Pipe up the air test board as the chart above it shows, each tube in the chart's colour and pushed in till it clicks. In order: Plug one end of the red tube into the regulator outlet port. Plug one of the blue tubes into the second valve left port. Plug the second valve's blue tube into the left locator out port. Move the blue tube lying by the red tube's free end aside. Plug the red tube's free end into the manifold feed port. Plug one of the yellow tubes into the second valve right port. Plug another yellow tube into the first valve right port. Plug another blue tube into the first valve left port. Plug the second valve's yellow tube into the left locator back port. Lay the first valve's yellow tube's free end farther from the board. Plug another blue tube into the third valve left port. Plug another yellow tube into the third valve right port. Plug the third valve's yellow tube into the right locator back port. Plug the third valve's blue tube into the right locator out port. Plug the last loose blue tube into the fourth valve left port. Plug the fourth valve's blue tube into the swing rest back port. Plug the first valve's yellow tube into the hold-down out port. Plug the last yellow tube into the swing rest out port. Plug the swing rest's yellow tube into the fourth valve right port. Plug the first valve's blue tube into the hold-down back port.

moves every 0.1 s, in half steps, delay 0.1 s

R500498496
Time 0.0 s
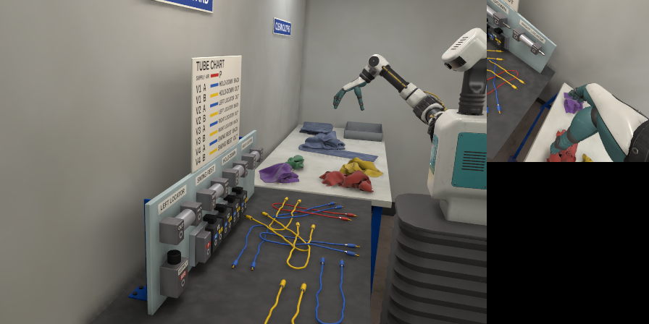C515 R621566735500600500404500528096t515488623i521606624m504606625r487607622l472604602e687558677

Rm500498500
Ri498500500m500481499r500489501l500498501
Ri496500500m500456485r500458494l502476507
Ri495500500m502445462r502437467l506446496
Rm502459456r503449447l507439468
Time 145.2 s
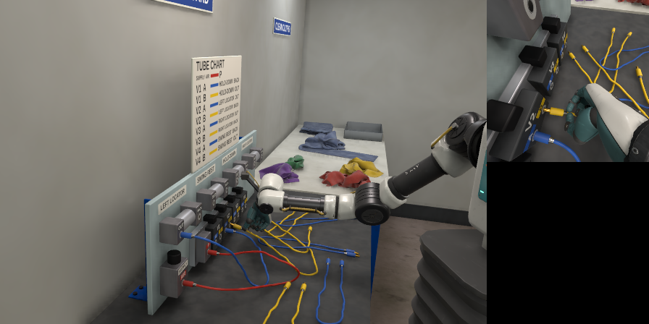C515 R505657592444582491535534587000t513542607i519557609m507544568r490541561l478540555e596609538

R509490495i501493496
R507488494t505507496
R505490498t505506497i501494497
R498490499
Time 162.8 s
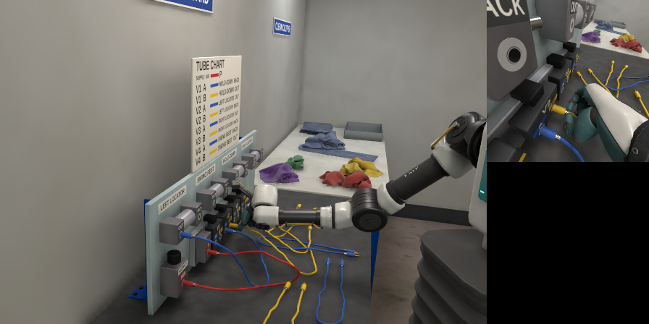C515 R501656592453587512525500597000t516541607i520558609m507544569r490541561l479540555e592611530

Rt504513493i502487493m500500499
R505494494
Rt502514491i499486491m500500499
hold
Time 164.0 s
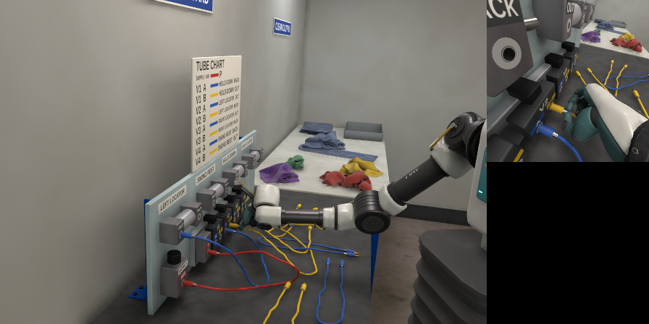C515 R502656592453587512524500597000t518541607i519558609m507544566r490542559l478541553e594612531

Rt503520485i503481487r500501499
hold
Rt503521484i504480486
Rt503518486i504482488
R505496498t501507494i501491493m500500503r500500502l501499502
Rt500493498i499503498m500500506r500498506l500499503
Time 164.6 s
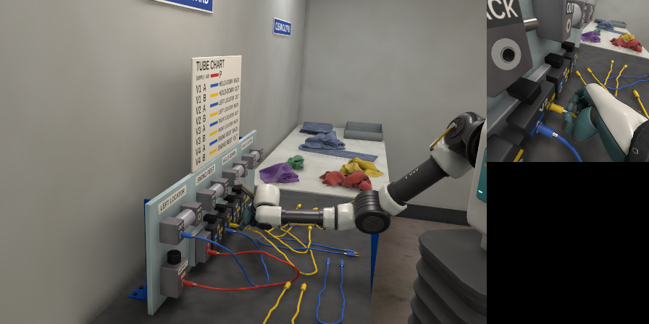C515 R502656592453587512524500597000t517541608i518558608m507544566r490543558l478541553e594612531

R503498497t500488500i499507499m500498506r500499504l501498506
R503496497t500486501i499509500l500499504
Rt500492501i499505501m500500502r500500502
R500494500m500501502l500500501
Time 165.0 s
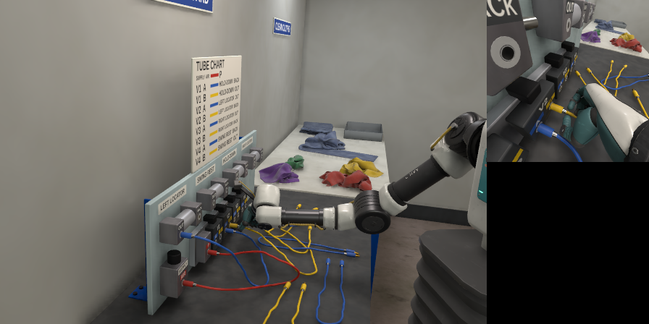C515 R502656592453587512524500597009t518529607i518565607m507542572r490541563l479539558e594612531

R500492500t500501499r500500502
R505488498r500500502
R512480497r500499501
R523464497503502499500r500499501
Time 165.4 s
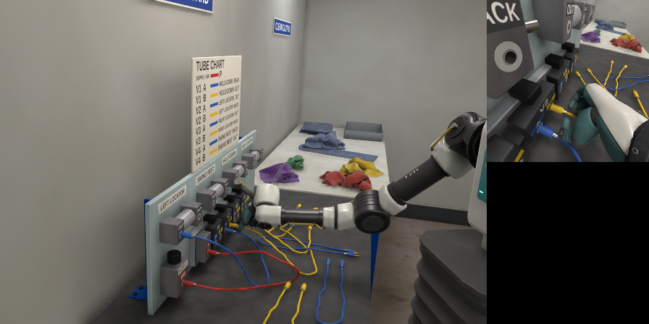C515 R502655592453587512525500597010t518529606i517565608m507543574r490541565l478539559e595612531

R535444500503504499500
R558448513503510499500
R584478532503520497500
R593504542503524497500
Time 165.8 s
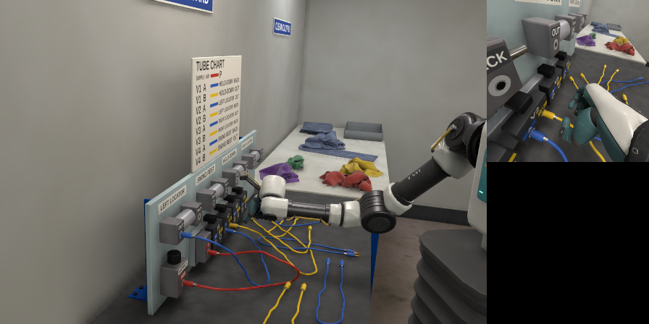C515 R513646595455588517532498595010t518530606i517565608m507543574r490540566l478539559e604614538

R577514537503520497500
R550510525501514498500
R530506511501508498500
R515500505501504498500
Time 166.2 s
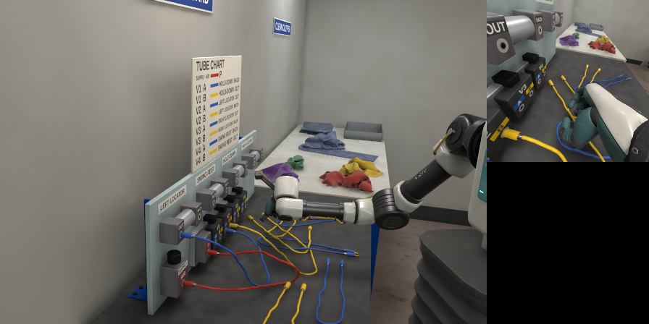C515 R525649601458588523542496591010t518530606i517565608m507543574r490540566l478539559e612614543

hold
hold
hold
B499498501
B497493504
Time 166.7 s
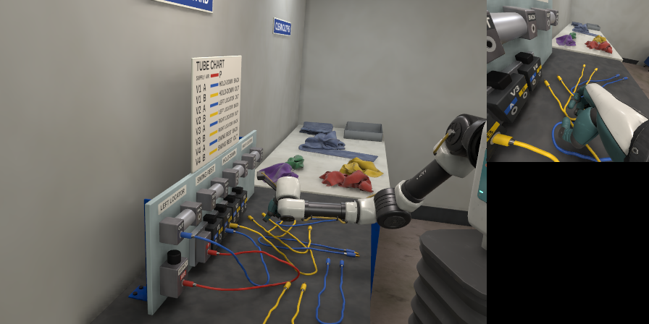C515 R526649601459588523542496591010t518530606i517565608m507543574r490540566l478539559e613614544

B495487507
B492479511
B490473515
B488468518
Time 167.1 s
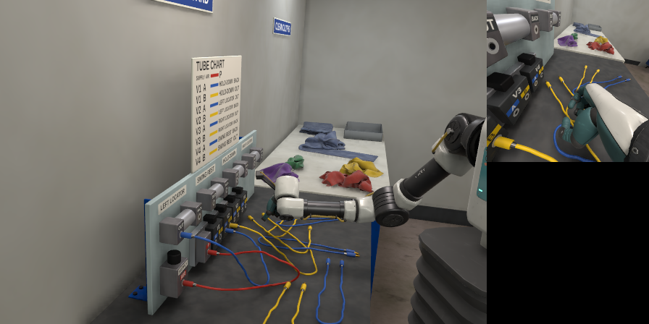C515 R524649605458588522540496592010t518530606i517565608m507543574r490540566l478539559e612614551

B487465519
B486463520
B485462521
B486463520
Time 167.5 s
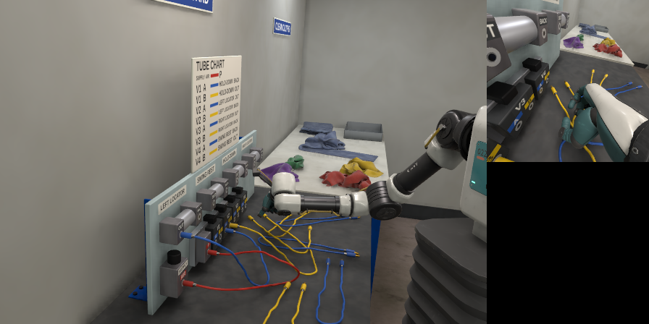C515 R519650615457588519534496594010t518530606i517565608m507543574r490540566l478539559e611614565

R502496496 B487465519
B489470516
B491475513
B493482510
